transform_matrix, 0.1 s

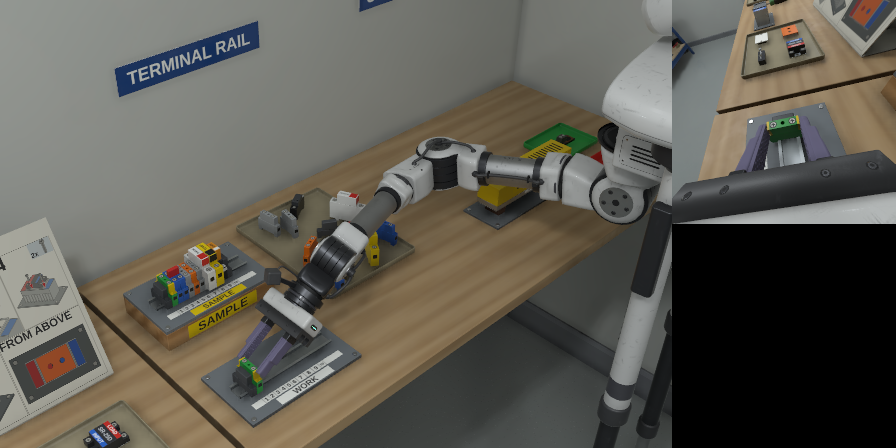R 594 627 917, 11 82 -56, 99 -13 -1, 41. Base. Camera -218 1382 1975, 52 -63 -57, -77 -64 0
matrix: 0.081 0.991 0.108 0.594 0.553 -0.135 0.822 0.627 0.829 -0.006 -0.559 0.917; gripper: 0.041
base: 0.000 0.000 0.000

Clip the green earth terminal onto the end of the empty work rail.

matrix: 0.084 0.991 0.108 0.594 0.551 -0.137 0.823 0.627 0.830 -0.009 -0.557 0.921; gripper: 0.031
